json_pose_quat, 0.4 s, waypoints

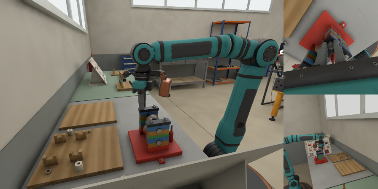R 517 -26 1015, 0 0 -100, -55 -84 0, 16. Base. Camera 667 551 1282, -23 -91 -34, -97 25 -1
{"arm": {"position": [0.517, -0.026, 1.015], "rotation": [0.001, 0.958, -0.286, 0.001], "gripper": 0.016}, "base": [0.000, 0.000, 0.000]}

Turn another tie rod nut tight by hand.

{"arm": {"rotation": [0.001, 0.920, -0.393, 0.001], "gripper": 0.000}}
